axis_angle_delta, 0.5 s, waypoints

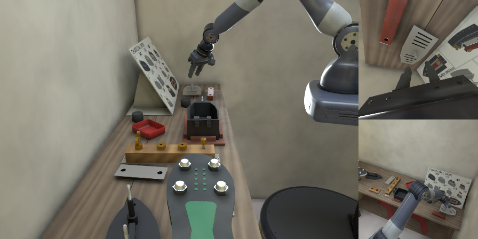R 667 -114 97, 44 -24 -87, 48 88 0, 39. Base. Camera 286 1088 412, 33 -85 -40, -94 -35 -4

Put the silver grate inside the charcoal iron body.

position: 0.6 -0.3 -3.0; rotation: -0.27 0.92 -0.27 0.1; gripper: 3.7
